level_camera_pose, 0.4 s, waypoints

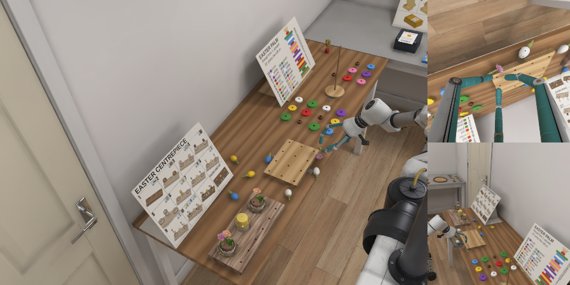R 355 1318 1246, -57 80 17, -81 -53 -23, 33, tips 0 -23 200, 20 11 199, -19 11 199. Base. Camera 1388, -7 70 71, 100 10 0
R589829562443580517419447477033t500500500i500500500m500500500 B500500500

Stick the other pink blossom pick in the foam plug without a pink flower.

R588834560444580520418447481033
